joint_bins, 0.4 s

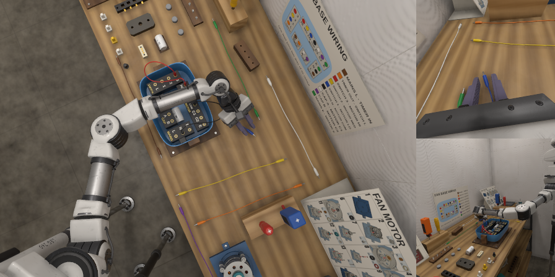R joints -39 73 87 73 -120 -72 -104, 812 -152 884, -16 -74 -66, -98 21 0, 26. Torso joints 672. Base. Camera 621 -109 1943, 8 5 -100, 58 -82 0

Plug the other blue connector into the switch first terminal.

132 121 128 122 129 130 133 61 128 128 128 128
